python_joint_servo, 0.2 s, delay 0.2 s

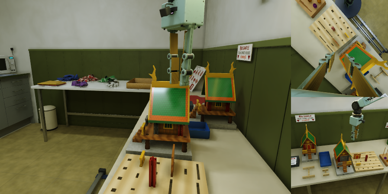R joints 57 26 100 -1 54 -5, 427 -617 343, -1 0 -100, 78 62 -1, 40. Torso joints 147. Camera -219 -596 427, 96 14 -23, 15 -99 0
arm.servo_j([0.994, 0.455, 1.739, -0.011, 0.949, -0.089])
arm.gripper.move(0.040)
torso.move(0.147)

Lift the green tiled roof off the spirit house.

arm.servo_j([0.923, 0.463, 1.659, -0.002, 1.014, 0.275])
